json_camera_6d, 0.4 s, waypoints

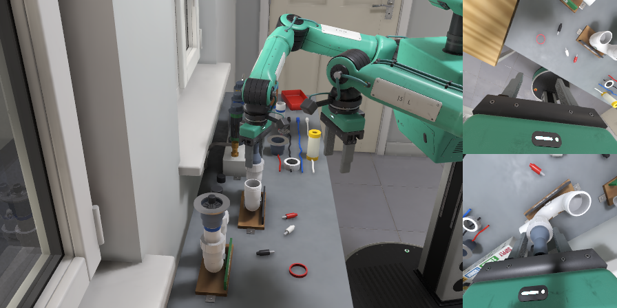R 67 14 1373, -2 88 48, -51 40 -76, 53. L 236 10 1051, -1 87 49, -27 -47 84, 70. Base. Camera 828, 1 -88 -48
{"right": {"position": [0.067, 0.014, 1.373], "rotation": [0.861, 0.260, -0.438, -0.509, 0.401, -0.762], "gripper": 0.053}, "left": {"position": [0.236, 0.010, 1.051], "rotation": [-0.963, 0.124, -0.238, -0.269, -0.471, 0.840], "gripper": 0.070}, "base": [0.000, 0.000, 0.000]}

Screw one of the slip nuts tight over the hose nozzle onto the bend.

{"right": {"position": [0.070, 0.015, 1.376], "rotation": [0.670, 0.367, -0.645, -0.742, 0.319, -0.590], "gripper": 0.039}, "left": {"position": [0.236, 0.010, 1.051], "rotation": [-0.963, 0.124, -0.239, -0.269, -0.471, 0.840], "gripper": 0.070}, "base": [0.000, 0.000, 0.000]}
